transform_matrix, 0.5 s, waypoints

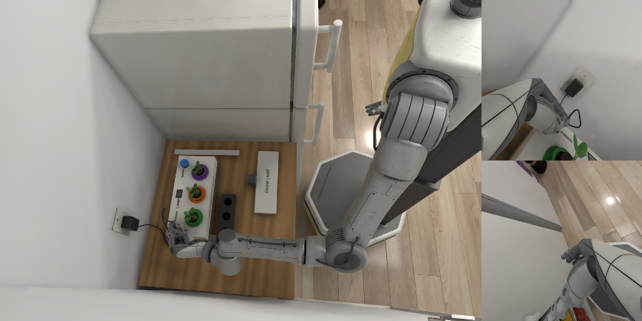R 115 -190 803, 81 51 -28, 8 -58 -81, 104, tips 9 -10 133, 25 112 135, 7 113 135, -11 113 131. L 598 602 1006, 81 -53 -24, -55 -83 -1, 0, tips 18 -44 134, 18 -55 135, 7 -47 76, -11 -44 68. Base. Camera 182 645 2046, 27 -30 -92, -90 -41 -13
right matrix: 0.578 0.078 0.812 0.115 -0.638 -0.577 0.509 -0.190 0.509 -0.813 -0.283 0.803; gripper: 0.104; thumb: 0.009 -0.010 0.133; index: 0.025 0.112 0.135; middle: 0.007 0.113 0.135; ring: -0.011 0.113 0.131
left matrix: 0.199 -0.552 0.810 0.598 -0.141 -0.834 -0.533 0.602 0.970 -0.008 -0.244 1.006; gripper: 0.000; thumb: 0.018 -0.044 0.134; index: 0.018 -0.055 0.135; middle: 0.007 -0.047 0.076; ring: -0.011 -0.044 0.068
base: 0.000 0.000 0.000

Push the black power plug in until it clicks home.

right matrix: 0.579 0.076 0.812 0.117 -0.637 -0.579 0.509 -0.189 0.508 -0.812 -0.287 0.803
left matrix: 0.242 -0.559 0.793 0.600 -0.145 -0.829 -0.540 0.597 0.959 0.015 -0.282 0.984; thumb: 0.018 -0.049 0.132; index: 0.019 -0.047 0.133; middle: 0.007 -0.047 0.075
